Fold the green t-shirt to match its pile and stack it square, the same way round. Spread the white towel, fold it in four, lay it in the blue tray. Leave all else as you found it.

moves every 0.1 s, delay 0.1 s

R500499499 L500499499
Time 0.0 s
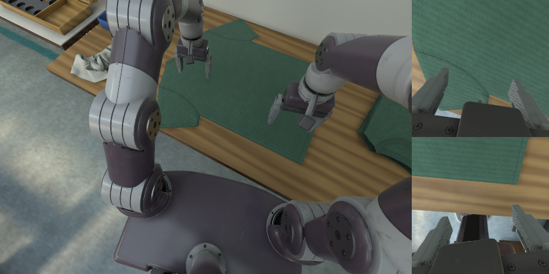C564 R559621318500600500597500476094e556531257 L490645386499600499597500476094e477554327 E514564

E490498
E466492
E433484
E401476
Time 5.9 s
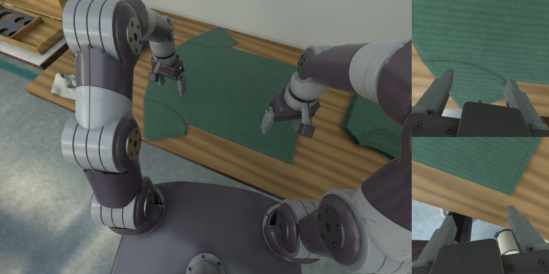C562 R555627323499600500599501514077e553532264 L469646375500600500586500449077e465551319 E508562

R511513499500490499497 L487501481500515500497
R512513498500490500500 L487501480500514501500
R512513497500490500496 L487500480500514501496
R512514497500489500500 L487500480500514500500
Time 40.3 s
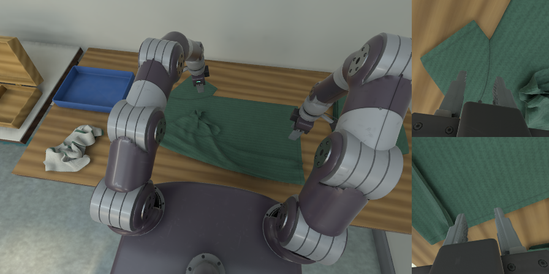C562 R590676347500600500539500592043e576560310 L495679408508598519513518402042e478583339 E508562

hold
hold
hold
hold
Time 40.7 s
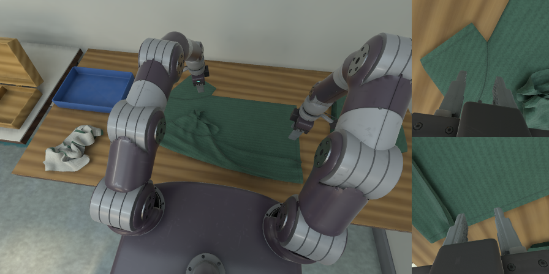C562 R589676348500600500539500592043e575561312 L494678409508598520513518403042e477583341 E508562

hold
hold
hold
hold
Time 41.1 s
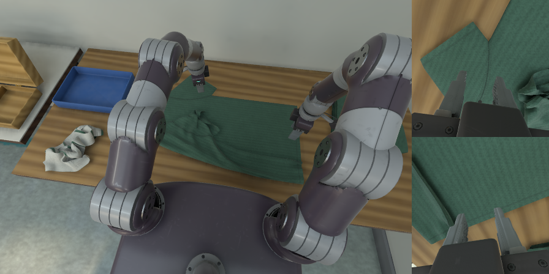C562 R589676348500600500539500592043e575561312 L494678408508598520513518403042e477583341 E508562

L499500496499502501497
L498501493497504502496
L497501488496505502500
L496502484497505502500
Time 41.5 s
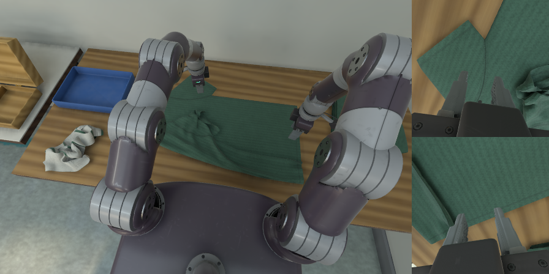C562 R589676348500600500539500592043e575561312 L494679406507599516507515401038e477583341 E508562

L495503480497504502500
L495503479496504502497
L494503477496505502500
L494504476496505502500
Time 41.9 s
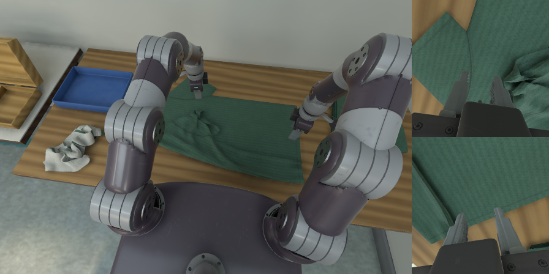C562 R589676348500600500539500592043e575561312 L492681398505599511501511401035e477580339 E508562

L495504476496505502500
L495504477496505502496
L495503479496504502500
L496502483497504502500
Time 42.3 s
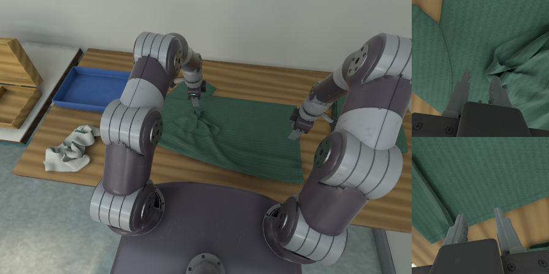C562 R589676348500600500539500592043e575561312 L490683389503600505494505400031e477577337 E508562

L497501488497505502500
L497501491496505502500
L498500495
hold
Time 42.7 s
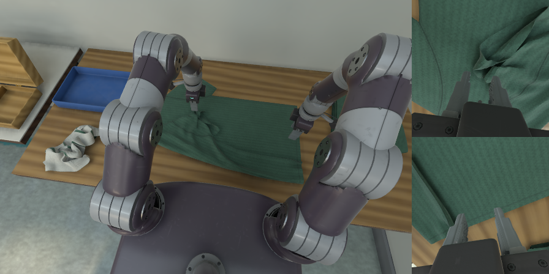C562 R589676348500600500539500592043e575561312 L489683384500600500487500401031e477576337 E508562

L500499499
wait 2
L500503500
L500507500
L500512501
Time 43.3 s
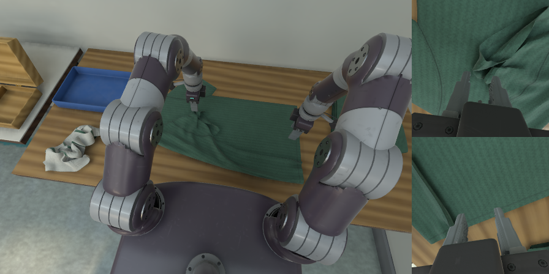C562 R589676348500600500539500592043e575561312 L489685384500600500487500401031e477578337 E508562

L501516501
L501516501
L500515500
L500512500
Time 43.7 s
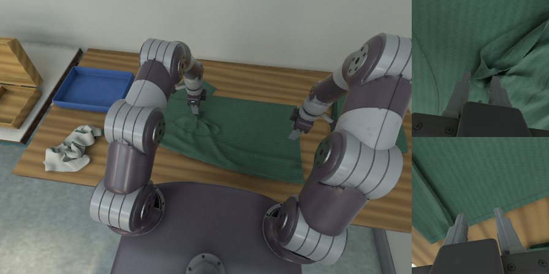C562 R589676348500600500539500592043e575561312 L490691385500600500487500401031e478582339 E508562

L500510500
L499509499
L499506499
hold
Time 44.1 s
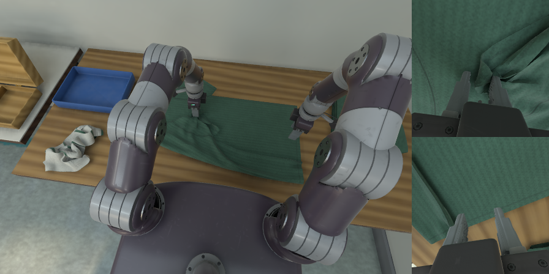C562 R589676348500600500539500592043e575561312 L490696385500600500487500401031e478586340 E508562

hold
L499500499500500500491
hold
hold
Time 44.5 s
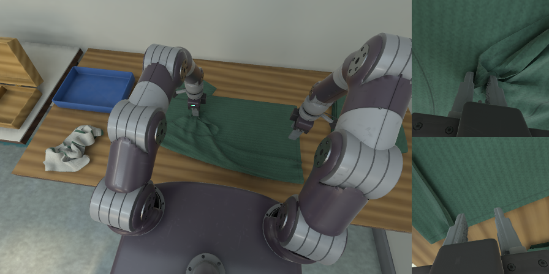C562 R589676348500600500539500592043e575561312 L490697385500600500487500401023e478587341 E508562

L500499500500500500497
hold
hold
L499499499501500500490
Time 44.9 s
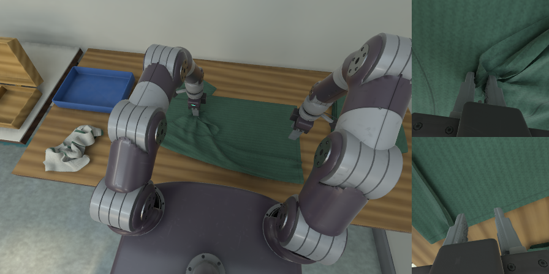C562 R589676348500600500539500592043e575561312 L490696385500600499487499401020e478587341 E508562

hold
hold
hold
L500500499500500500495
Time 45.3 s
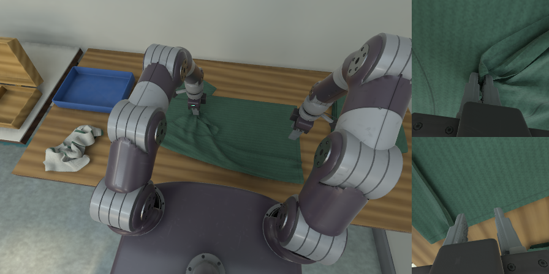C562 R589676348500600500539500592043e575561312 L490696385500600500487500401009e478587340 E508562

L500500499500500500495
hold
hold
L499499499
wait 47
L499495497
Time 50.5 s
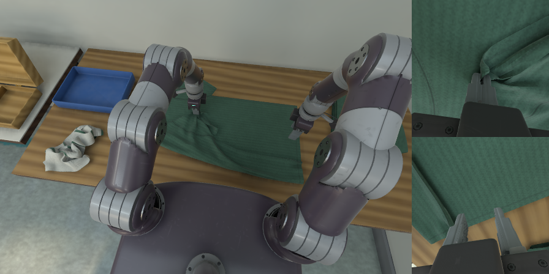C562 R589676348500600500539500592043e575561312 L490696385500600500487500401003e478587340 E508562

L498490495
L496484492
L495480489
L494478486
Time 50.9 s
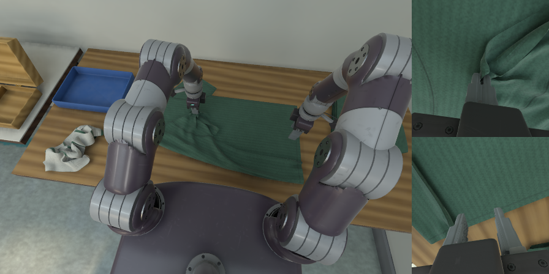C562 R589676348500600500539500592043e575561312 L489692382500600500487500401003e478583339 E508562

L494479485
L493479484
L493480482
L491479478
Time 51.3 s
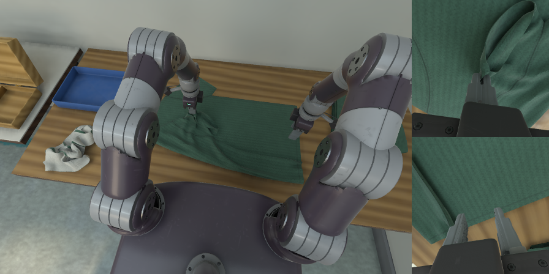C562 R589676348500600500539500592043e575561312 L486683376500600501487501401003e476573334 E508562

L490478476
L489478473
L489479471
L489479470
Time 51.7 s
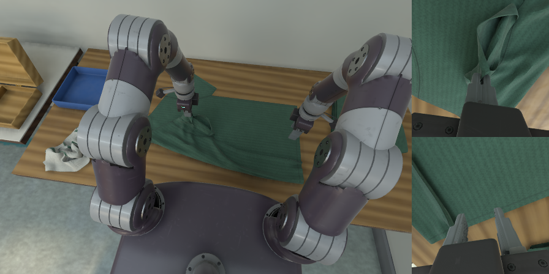C562 R589676348500600500539500592043e575561312 L482673364500600501487501401003e473559324 E508562

L489480469
L489482469
L489484469
L490488470
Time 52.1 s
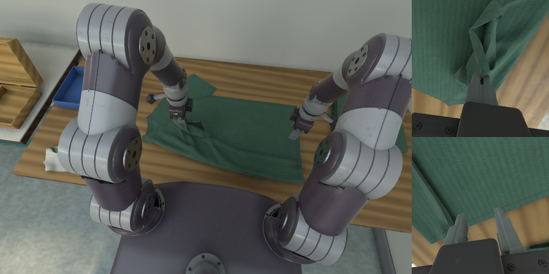C562 R589676348500600500539500592043e575561312 L478666353500600501487501401003e470551316 E508562

L491491470
L491493470
L491495470
L491496467
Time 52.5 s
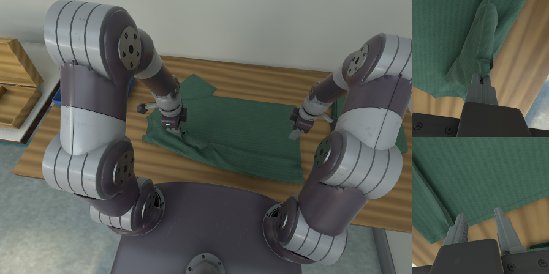C562 R589676348500600500539500592043e575561313 L474662338500600501487501401003e467544304 E508562

L492496467
L492496467
L492497467
L493497471
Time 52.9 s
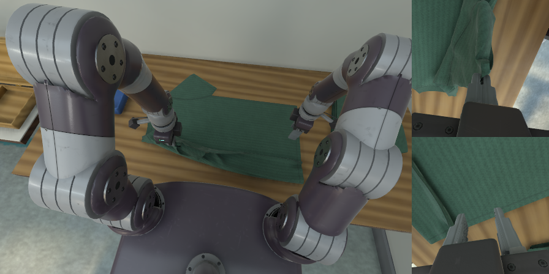C562 R589676348500600500539500592043e575561313 L471661326500600501487501401003e465541296 E508562

L494498475
L496499482
L497499489
L498499494
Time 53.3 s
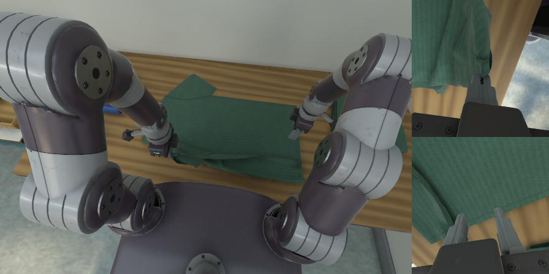C562 R589676348500600500539500592043e575561313 L469660316500600500487500401003e464539289 E508562

hold
hold
L500499499
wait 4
L500498498
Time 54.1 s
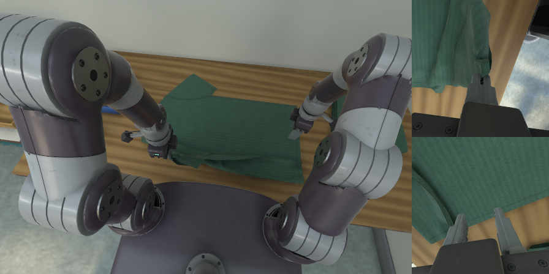C562 R589676348500600500539500592043e575561313 L469660316500600500487500401003e463539288 E508562

L500495498
L499491497
L499488496
L500486496
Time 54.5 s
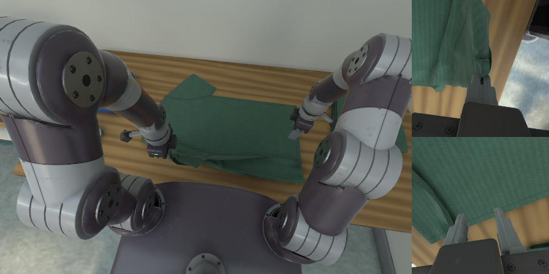C562 R589676348500600500539500592043e575561313 L469657315500600500487500401003e463538286 E508562

L500485496
L500484496
L500484496
L499486496
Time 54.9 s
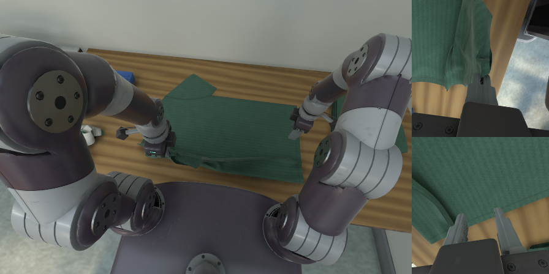C562 R589676348500600500539500592043e575561313 L469650313500600500487500401003e461535275 E508562

L499487496
L500491497
L500494498
hold
